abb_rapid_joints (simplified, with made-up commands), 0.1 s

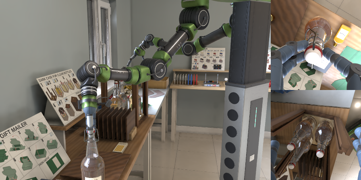R joints -17 55 51 29 -65 146, 787 66 1165, 9 16 -98, -64 -75 -18, 126, tips 0 -75 145, 12 74 146, -12 74 146. L joints 92 45 55 -30 -81 -120, 18 883 1043, 7 -4 -100, -88 47 -8, 25, tips 0 20 146, 12 -21 147, -12 -22 147. Torso joints 751. Base. Camera -839 1306 1414, 78 -59 -21, -60 -80 -1
T_ROB_R: MoveAbsJ [-17.0,55.3,51.4,28.8,-64.8,145.9], v10, fine, tool0;
T_ROB_R: g_MoveTo 126.1;
T_ROB_R: Set_thumb [0.0,-75.0,145.2];
T_ROB_R: Set_index [11.5,73.8,146.5];
T_ROB_R: Set_middle [-11.5,73.8,146.5];
T_ROB_L: MoveAbsJ [91.7,44.7,54.9,-30.4,-81.4,-120.3], v10, fine, tool0;
T_ROB_L: g_MoveTo 24.6;
T_ROB_L: Set_thumb [0.0,20.2,145.9];
T_ROB_L: Set_index [11.5,-20.8,147.0];
T_ROB_L: Set_middle [-11.5,-22.2,146.6];
Set_torso [751.3];
Set_base [0.0,0.0,0.0];

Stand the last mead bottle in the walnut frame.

T_ROB_R: Set_thumb [0.0,-74.9,145.0];
T_ROB_R: Set_index [11.5,74.1,146.2];
T_ROB_R: Set_middle [-11.5,74.1,146.2];
T_ROB_L: g_MoveTo 16.1;
T_ROB_L: Set_thumb [0.0,16.0,145.9];
T_ROB_L: Set_index [11.5,-17.9,146.4];
T_ROB_L: Set_middle [-11.5,-19.6,146.7];
Set_base [-0.1,0.0,0.0];
